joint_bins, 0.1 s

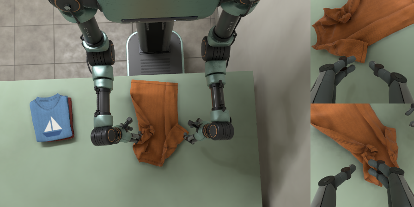R joints 12 -3 88 21 -98 -49, 482 -124 94, 0 41 -91, 60 73 33, 29, tips 0 -24 146, 12 22 147, -12 22 147. L joints 12 -3 87 18 -97 -29, 490 133 86, 2 -35 -94, -84 50 -21, 30, tips 0 24 145, 12 -23 146, -12 -24 146. Torso joints 845. Base. Camera 427 -31 1215, -6 1 -100, 5 100 1

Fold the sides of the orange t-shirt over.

128 125 124 128 133 126 58 128 128 128 128 128 128 128 128 128 126 127 125 131 132 120 54 128 130 129 128 127 129 128 128 128 128 128 128 128
